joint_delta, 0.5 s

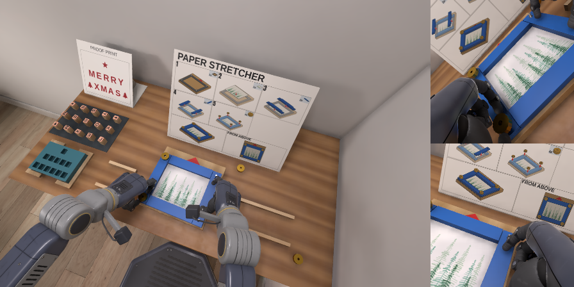R joints -9 -12 -4 100 14 -46 16, 407 -59 846, 1 43 -90, 100 -3 0, 45, tips 18 6 124, 15 89 124, 6 43 74, -10 40 66, -22 39 59. L joints 2 -25 -10 111 1 -49 -9, 338 129 833, 0 0 -100, -97 25 0, 15, tips 16 -26 107, 20 -68 108, 7 -45 70, -10 -41 62, -22 -40 56. Torso joints 686. Base. Camera 261 -104 1470, 45 12 -88, 33 -94 4

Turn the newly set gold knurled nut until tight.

R500502499489499496500502t498499500i499501499m500500500r500500500l500500500 L500501500500500499500485t501491498i499510497m500500499r500500500l501500499 B500500500
